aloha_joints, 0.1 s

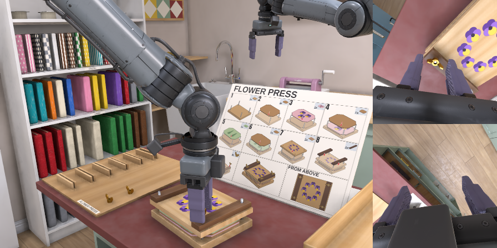R joints 43 -6 -12 68 0 -102 14, 662 -126 1199, 16 -3 -99, -2 -100 3, 94. L joints 7 75 -90 123 -10 -48 -27, 75 317 946, 1 0 -100, 83 -56 1, 42. Torso joints 772. Base. Camera -509 491 1286, 94 -24 -26, -26 -96 -4
[0.130, 1.306, -1.578, 2.150, -0.173, -0.839, -0.465, 0.45, 0.744, -0.104, -0.214, 1.182, 0.005, -1.779, 0.246, 1.00, 0.772, 0.000, 0.000, 0.000]

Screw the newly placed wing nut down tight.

[0.098, 1.310, -1.533, 2.150, -0.193, -0.829, 0.009, 0.45, 0.744, -0.104, -0.214, 1.184, 0.005, -1.781, 0.246, 1.00, 0.772, 0.000, 0.000, 0.000]
